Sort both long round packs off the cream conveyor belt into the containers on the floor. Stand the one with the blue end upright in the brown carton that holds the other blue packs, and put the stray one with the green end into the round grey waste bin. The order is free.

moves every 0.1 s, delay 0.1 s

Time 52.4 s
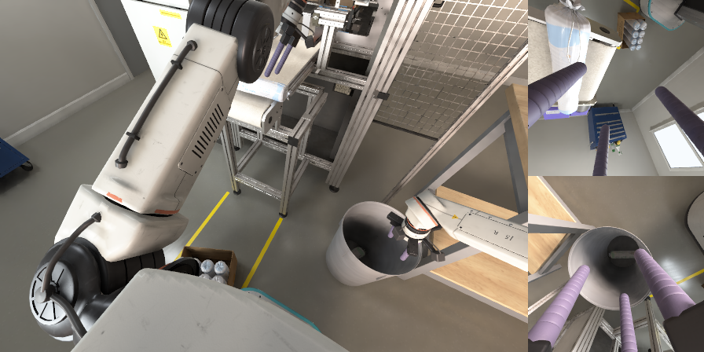C553 R624687312523597494463504407078e644574238 L500582413451584477515482403116e490533337 E529553

L507502488494511514500
L506503491495512513500
L505504495496513512500
L505503498497513512500
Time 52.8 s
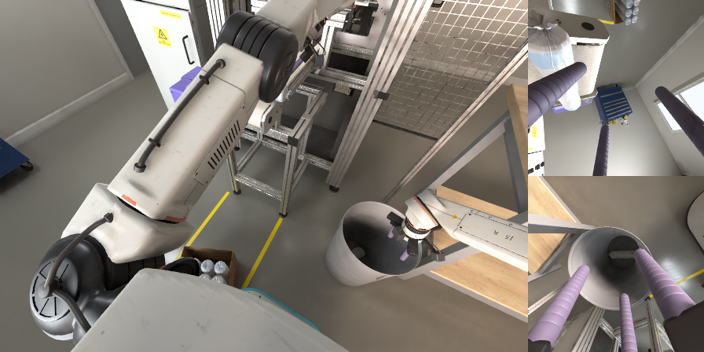C553 R624687312523597494463504407078e644574238 L504583409431570481502476403116e499539335 E529553

L506504502497513512500
L506504505498514511500
L506505508498515510500
L506503509498516511500
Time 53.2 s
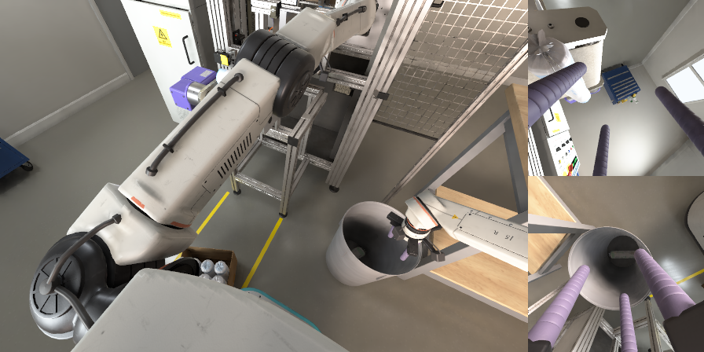C553 R624687312523597494463504407078e644574238 L508585411417556494487470405116e505544333 E529553

L507504509498516511500
L508504510499515510500
L508505511499515510500
L508505511498515511500
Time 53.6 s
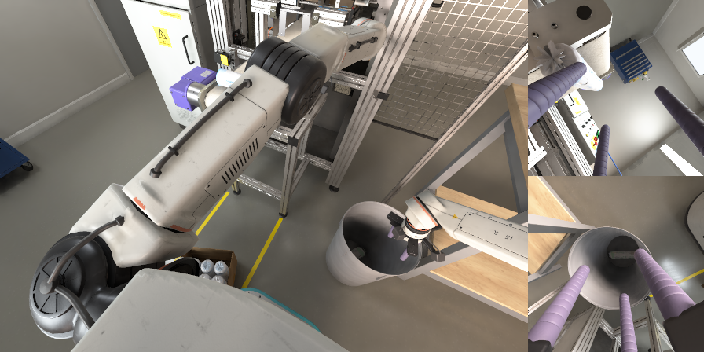C553 R624687312523597495463504407078e644574238 L512587416410542512471464411116e509546330 E529553

L508504510498515510500
L508504509499514509500
L506502507499512508500
L504502506499510506500
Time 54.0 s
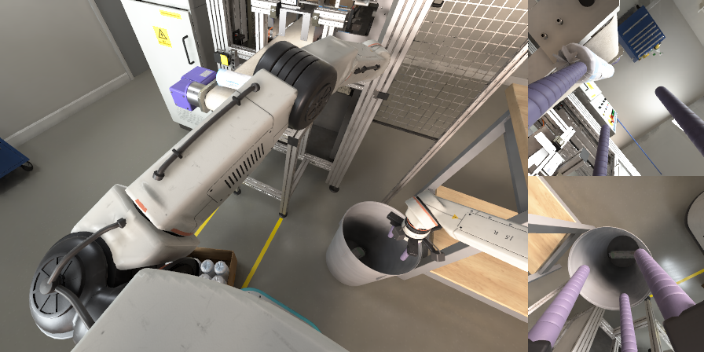C553 R624687312523597495463504407078e644574238 L516589420409528531459456420116e512546327 E529553

L503501504499507504500e498502503
L502501502500504503500e495506507
L500500502500503501500
hold
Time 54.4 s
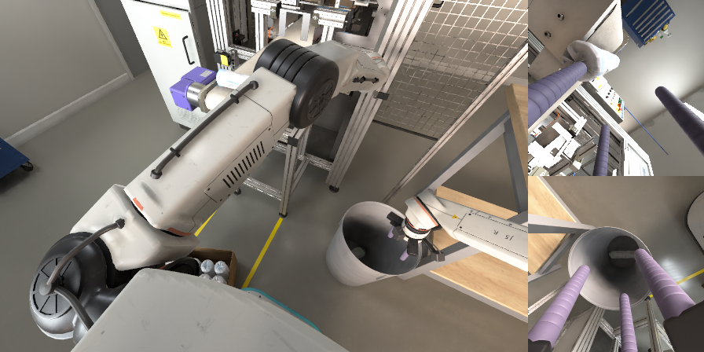C553 R624687312523597495463504407078e644574238 L518590423411521541454452425116e512545327 E529553

hold
hold
hold
L498500499
L498500499500500500468
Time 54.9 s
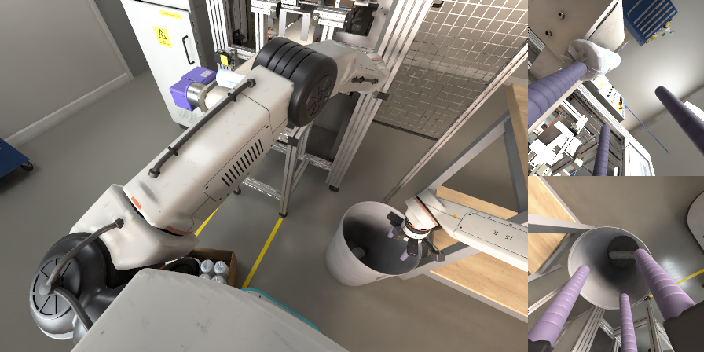C553 R624687312523597495463504407078e644574238 L518590423412521542453451426116e512544327 E529553

L496502500
L494505501
L490511504
L486517506
